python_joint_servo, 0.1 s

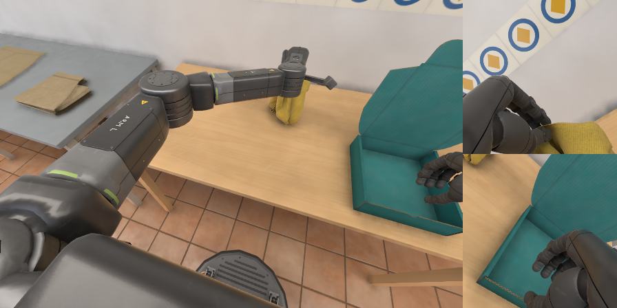R joints 114 86 -103 136 -112 72 -126, 377 -317 202, 0 0 -100, 100 0 0, 26, tips 15 26 124, 21 68 125, 4 67 126, -13 67 122, -28 70 109. L joints 86 9 -91 64 7 -55 86, 745 4 220, 65 0 -76, -76 0 -65, 0, tips 14 -39 125, 20 -54 126, 4 -51 126, -13 -47 122, -28 -49 109. Torso joints 283. Base. Head 18 51. Camera 88 22 564, 56 20 -80, 32 -95 -2
right.servo_j([1.995, 1.502, -1.806, 2.379, -1.962, 1.249, -2.202])
right.gripper.move(0.026)
right.move_thumb(0.015, 0.026, 0.124)
right.move_index(0.021, 0.068, 0.125)
right.move_middle(0.004, 0.067, 0.126)
right.move_ring(-0.013, 0.067, 0.122)
right.move_little(-0.028, 0.070, 0.109)
left.servo_j([1.510, 0.164, -1.583, 1.118, 0.131, -0.953, 1.509])
left.gripper.move(0.000)
left.move_thumb(0.014, -0.039, 0.125)
left.move_index(0.020, -0.054, 0.126)
left.move_middle(0.004, -0.051, 0.126)
left.move_ring(-0.013, -0.047, 0.122)
left.move_little(-0.028, -0.049, 0.109)
torso.move(0.283)
base.move(0.000, 0.000, 0.000)
head.move(0.322, 0.888)

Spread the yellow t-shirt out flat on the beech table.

right.move_middle(0.004, 0.068, 0.126)
right.move_little(-0.028, 0.069, 0.109)
left.servo_j([1.500, 0.183, -1.581, 1.172, 0.118, -0.987, 1.517])
left.move_thumb(0.019, -0.073, 0.108)
left.move_index(0.019, -0.033, 0.117)
left.move_middle(0.005, -0.041, 0.120)
